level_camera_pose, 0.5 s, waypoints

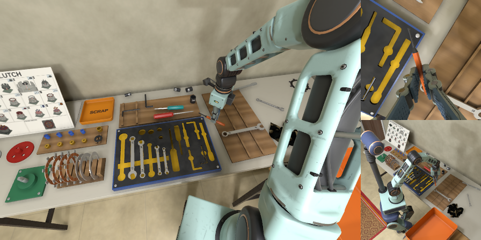R 163 587 459, 0 100 0, 54 0 84, 10. Base. Camera 680, 0 80 61, 100 0 0
R541647365500600500554500584010 B500500500

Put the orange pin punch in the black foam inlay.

R518647355500600500593500537000
